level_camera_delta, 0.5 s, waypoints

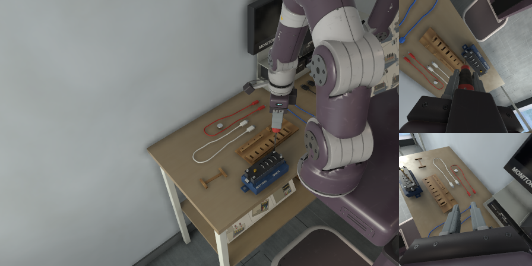R 318 722 935, -73 67 10, -14 -29 95, 26. L 159 722 706, 0 100 1, -21 1 -98, 30. Base. Camera 940, -8 73 68, 99 11 0

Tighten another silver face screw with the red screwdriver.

R500500500 L501499500500367500470
